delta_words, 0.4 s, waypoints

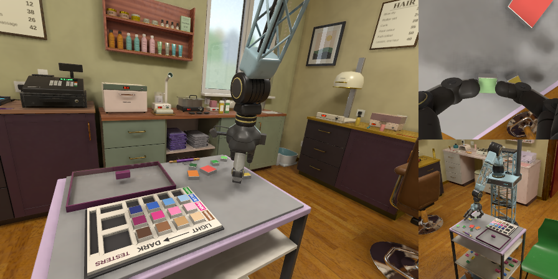R 118 286 583, 2 99 11, 23 -11 97, 20, tips 0 -24 158, 30 113 167, 0 20 160, -30 113 166. Base. Camera 329, 2 28 96, 100 -8 0

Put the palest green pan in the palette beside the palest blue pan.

R left 81 up 16 near 39 tipnear 2 cw 18 tipleft 1 close 15t500503498i500491506m500495498r500487507 B500500500
